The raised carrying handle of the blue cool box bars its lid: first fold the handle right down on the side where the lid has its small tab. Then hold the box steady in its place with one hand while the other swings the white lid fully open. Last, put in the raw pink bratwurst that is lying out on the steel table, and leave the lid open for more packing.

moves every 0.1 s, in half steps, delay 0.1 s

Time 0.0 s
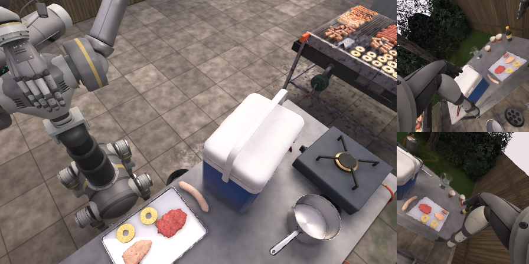C554 R421599349500600500558500419081t513490603i518589604m503590605r489590602l476588586e340578331 L466571419500600500442500581080t513510603i518411604m503411605r489410602l476412586e440590483

hold
R500504500 L500504500
R500512500e511522488 L500512500e504514499
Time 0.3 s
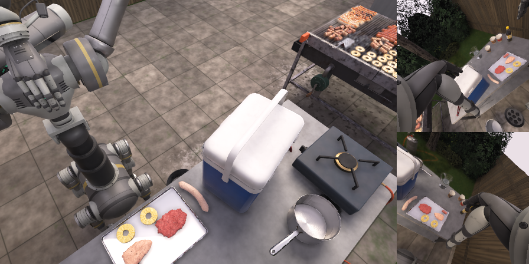C554 R421599349500600500558500419081t513490603i518589604m503590605r489590602l476588586e340578331 L466571419500600500442500581080t513510603i518411604m503411605r489410602l476412586e440590483

R501524498e517540480 L502524499e507526496
R503536497e519552480 L503534497e508536493
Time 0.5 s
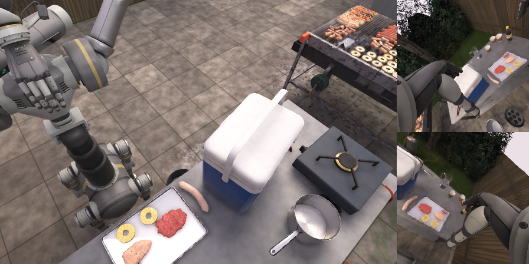C554 R421600349500600500558500419081t513490603i518589604m503590605r489590602l476588586e341579330 L466573420500600500442500581080t513510603i518411604m503411605r489410602l476412586e441591484

R503544497e519556480 L503544495e509544495
R501554498e520560475 L503554495e512552497
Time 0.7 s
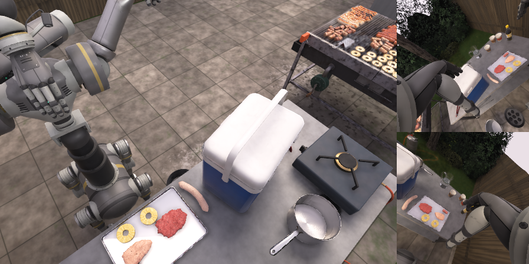C554 R421605349500600500558500419081t513490603i518589604m503590605r489590602l476588586e343585328 L466577419500600500442500581080t513510603i518411604m503411605r489410602l476412586e442595483

R501554498501500502500e518558476 L503552495501500502500e513552494
R503546497502500501500e517552480 L503544497e512546490
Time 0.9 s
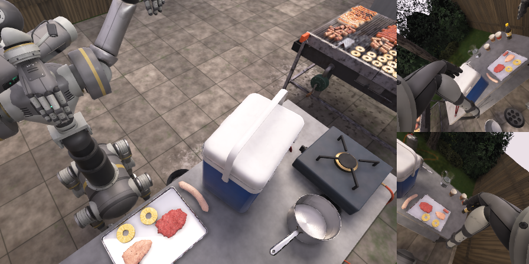C554 R422611348500600500558500419081t513490603i518589604m503590605r489590602l476588586e345592325 L467583419500600500442500581080t513510603i518411604m503411605r489410602l476412586e443601483

R503542495e516548483 L503540497502500499500e509544489
R501542498e517548480 L501542498502500499500e509546489
